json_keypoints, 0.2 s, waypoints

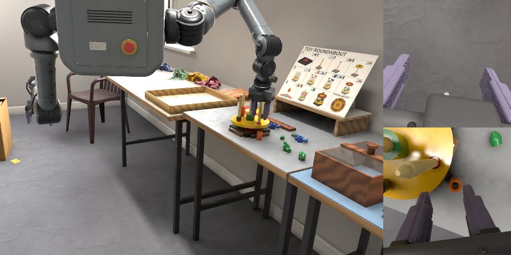R 144 -558 910, 19 -7 -98, -56 -83 -5, 41. L 479 454 754, 21 11 -97, 1 -99 -11, 94. Base. Camera -1173 -177 1300, 94 -7 -32, -6 -100 4
{"right": {"points": [120.9, -548.9, 1027.4, 160.9, -532.4, 911.4, 127.0, -582.7, 908.5]}, "left": {"points": [453.5, 440.5, 870.7, 479.6, 397.2, 747.8, 478.3, 510.5, 760.5]}, "base": [0.0, 0.0, 0.000]}

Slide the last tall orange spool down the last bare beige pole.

{"right": {"points": [111.5, -552.6, 1015.5, 153.8, -532.9, 900.9, 128.4, -588.0, 898.1]}, "left": {"points": [453.5, 440.4, 870.8, 479.7, 397.2, 748.0, 478.3, 510.5, 760.7]}, "base": [-0.1, 0.1, 0.000]}
